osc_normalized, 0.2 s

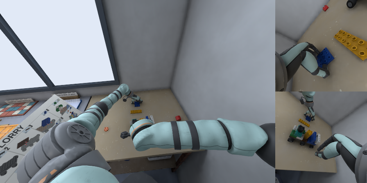R 297 187 170, 0 0 -100, 94 35 0, 0, tips 13 31 105, 14 47 106, 5 36 62. L 531 465 0, 0 0 -100, -71 70 0, 27, tips 13 -12 91, 13 -67 91, 5 -37 58. Base. Head 40 35. Camera 105 60 622, 58 52 -63, 64 -77 -5

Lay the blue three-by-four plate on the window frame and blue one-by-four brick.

[0.000, 0.000, 0.000, 0.000, 0.000, 0.000, 1.00, 0.000, 0.000, 0.000, 0.000, 0.000, 0.000, 0.000, 0.000, 0.000, -0.002, 0.000, 0.008, 0.000, 0.000, 0.000, 0.70, 0.000, 0.000, 0.000, 0.000, 0.000, 0.000, 0.000, 0.000, -0.011, 0.000, 0.000, 0.000, 0.000, 0.000]
